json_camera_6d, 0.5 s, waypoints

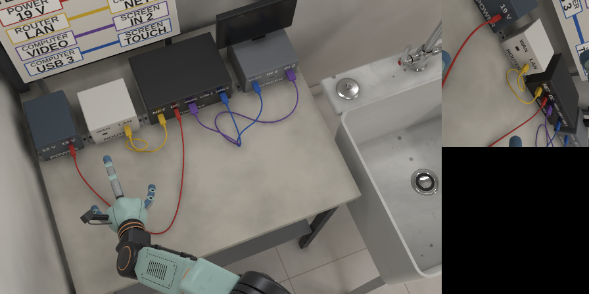R -241 94 1342, -31 -55 77, 71 -68 -19, 142, tips 0 -82 146, 71 41 147, -71 41 146. Base. Camera 1454, 1 -36 -93
{"arm": {"position": [-0.241, 0.094, 1.342], "rotation": [-0.626, -0.494, -0.603, 0.713, -0.675, -0.188], "gripper": 0.142, "thumb": [0.000, -0.082, 0.146], "index": [0.071, 0.041, 0.147], "middle": [-0.071, 0.041, 0.146]}, "base": [0.000, 0.000, 0.000]}

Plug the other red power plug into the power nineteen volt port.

{"done": true}
